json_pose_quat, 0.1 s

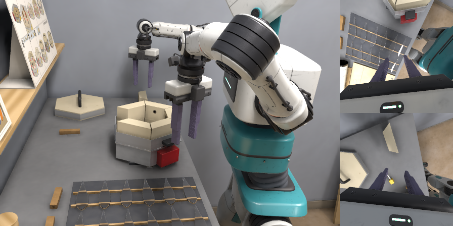R 444 -477 1016, -1 1 -100, -95 30 1, 58. L 278 140 1077, 0 0 -100, -77 -64 0, 53. Base. Camera 342 937 1493, -2 -92 -40, -100 -1 7
{"right": {"position": [0.444, -0.477, 1.016], "rotation": [0.001, 0.591, -0.807, -0.005], "gripper": 0.058}, "left": {"position": [0.278, 0.140, 1.077], "rotation": [0.002, 0.907, -0.422, 0.000], "gripper": 0.053}, "base": [0.000, 0.000, 0.000]}

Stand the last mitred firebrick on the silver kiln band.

{"right": {"position": [0.447, -0.536, 1.004], "rotation": [0.003, 0.681, -0.732, 0.001]}}
